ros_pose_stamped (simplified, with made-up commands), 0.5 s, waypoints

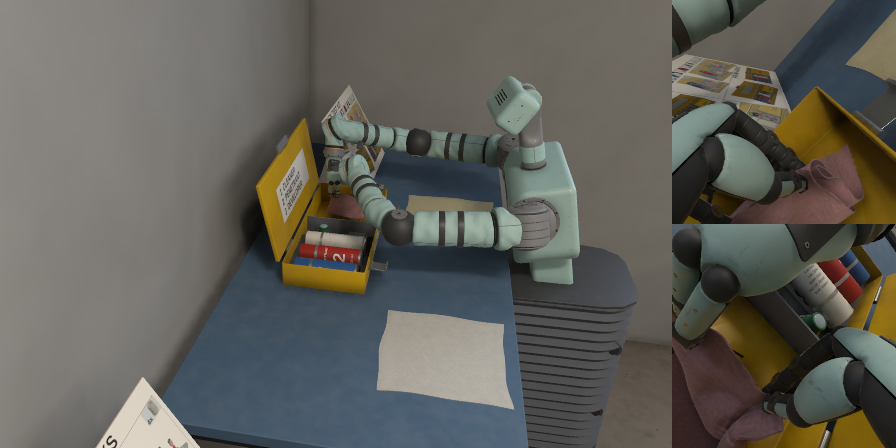R 637 -114 83, -1 -23 -97, -1 97 -23, 0, tips 12 33 104, 18 41 105, 2 39 104. L 553 -115 82, 0 -23 -97, -2 97 -23, 0, tips 12 -31 105, 18 -42 105, 5 -43 106. Base. Camera 336 1587 946, 15 -86 -49, -98 -18 2
right_pose: {position: {x: 0.6374, y: -0.1139, z: 0.0832}, orientation: {x: 0.004, y: -0.994, z: 0.114, w: 0.004}}
right_gripper: {position: 0.0000}
right_thumb: {thumb_x: 0.0123, thumb_y: 0.0334, thumb_z: 0.1043}
right_index: {index_x: 0.0180, index_y: 0.0413, index_z: 0.1052}
right_middle: {middle_x: 0.0023, middle_y: 0.0391, middle_z: 0.1040}
left_pose: {position: {x: 0.5533, y: -0.1147, z: 0.0815}, orientation: {x: -0.008, y: 0.993, z: -0.114, w: 0.001}}
left_gripper: {position: 0.0000}
left_thumb: {thumb_x: 0.0121, thumb_y: -0.0308, thumb_z: 0.1050}
left_index: {index_x: 0.0179, index_y: -0.0417, index_z: 0.1053}
left_middle: {middle_x: 0.0045, middle_y: -0.0427, middle_z: 0.1065}
base: {forward: 0.0000, left: 0.0000, turn_left: 0.000}

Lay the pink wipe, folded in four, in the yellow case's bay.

right_pose: {position: {x: 0.6372, y: -0.0849, z: 0.0551}, orientation: {x: 0.005, y: -0.996, z: 0.091, w: 0.004}}
right_thumb: {thumb_x: 0.0168, thumb_y: 0.0645, thumb_z: 0.0872}
right_index: {index_x: 0.0148, index_y: 0.0182, index_z: 0.0922}
right_middle: {middle_x: 0.0047, middle_y: 0.0308, middle_z: 0.0988}
left_pose: {position: {x: 0.5529, y: -0.0856, z: 0.0538}, orientation: {x: -0.008, y: 0.996, z: -0.092, w: -0.002}}
left_thumb: {thumb_x: 0.0172, thumb_y: -0.0644, thumb_z: 0.0873}
left_index: {index_x: 0.0154, index_y: -0.0219, index_z: 0.0945}
left_middle: {middle_x: 0.0043, middle_y: -0.0301, middle_z: 0.0989}
base: {forward: 0.0001, left: -0.0001, turn_left: 0.000}
